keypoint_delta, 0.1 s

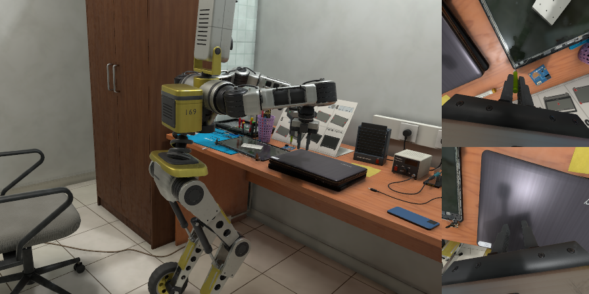R 384 463 1588, 2 100 5, 93 0 -37, 26. L 377 461 1819, -2 100 2, -8 -2 100, 10. Base. Camera 1320, 1 29 96, 100 -4 0

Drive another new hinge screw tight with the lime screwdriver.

R500500500 L500503501511501488488499512 B500500500
